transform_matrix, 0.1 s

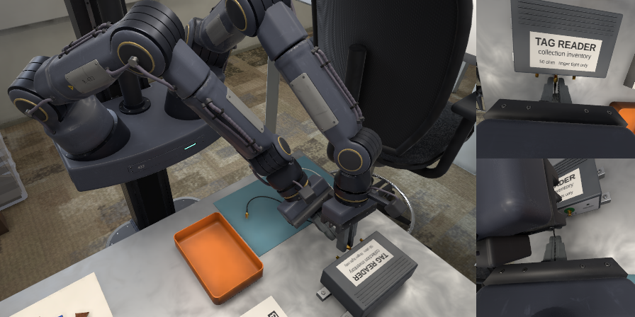R 575 181 40, 62 31 -73, 0 -92 -39, 0. L 612 183 44, 18 -7 -98, 0 -100 7, 9. Base. Camera 835 -236 662, -62 42 -66, 58 82 -2
right matrix: 0.788 -0.005 0.616 0.575 -0.246 -0.919 0.308 0.181 0.564 -0.394 -0.725 0.040; gripper: 0.000
left matrix: 0.984 0.000 0.176 0.612 0.013 -0.997 -0.072 0.183 0.176 0.073 -0.982 0.044; gripper: 0.009
base: 0.000 0.000 0.000

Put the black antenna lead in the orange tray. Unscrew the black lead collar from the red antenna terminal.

right matrix: 0.788 -0.005 0.616 0.575 -0.246 -0.919 0.307 0.182 0.564 -0.393 -0.726 0.040
left matrix: 0.985 -0.001 0.175 0.612 0.012 -0.997 -0.072 0.183 0.175 0.073 -0.982 0.044; gripper: 0.000
